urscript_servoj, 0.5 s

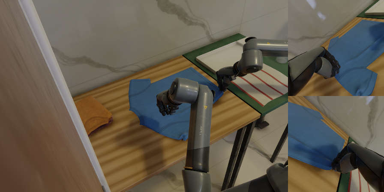R joints 59 48 -56 96 -137 73 -122, 603 -63 50, 0 0 -100, 100 1 0, 0, tips 14 39 124, 23 46 124, 6 52 125, -13 48 121. L joints 17 42 -14 123 30 -89 36, 564 249 106, 0 -1 -100, -100 0 0, 0, tips 15 -43 122, 24 -52 125, 6 -52 125, -13 -52 121. Torso joints 588. Base. Camera 21 593 766, 69 -30 -66, -47 -88 -10
servoj([1.0243, 0.8317, -0.9755, 1.6696, -2.3884, 1.2654, -2.1224]) # right
rq_move(255) # right
set_thumb([0.014, 0.039, 0.124]) # right
set_index([0.023, 0.046, 0.124]) # right
set_middle([0.006, 0.052, 0.125]) # right
set_ring([-0.013, 0.048, 0.121]) # right
servoj([0.3022, 0.7270, -0.2495, 2.1392, 0.5149, -1.5478, 0.6264]) # left
rq_move(255) # left
set_thumb([0.015, -0.043, 0.122]) # left
set_index([0.024, -0.052, 0.125]) # left
set_middle([0.006, -0.052, 0.125]) # left
set_ring([-0.013, -0.052, 0.121]) # left
set_torso([0.588])
set_base([0.000, 0.000, 0.0000])

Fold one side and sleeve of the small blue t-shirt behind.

servoj([1.0238, 0.8321, -0.9754, 1.6705, -2.3888, 1.2654, -2.1218]) # right
set_thumb([0.022, 0.074, 0.107]) # right
set_index([0.022, 0.029, 0.114]) # right
set_middle([0.006, 0.041, 0.119]) # right
set_ring([-0.012, 0.048, 0.121]) # right
servoj([0.2227, 0.7197, -0.2739, 2.1950, 0.4605, -1.5212, 0.6496]) # left
rq_move(124) # left
set_thumb([0.015, -0.012, 0.123]) # left
set_index([0.027, -0.078, 0.126]) # left
set_middle([0.006, -0.077, 0.125]) # left
set_ring([-0.016, -0.080, 0.121]) # left
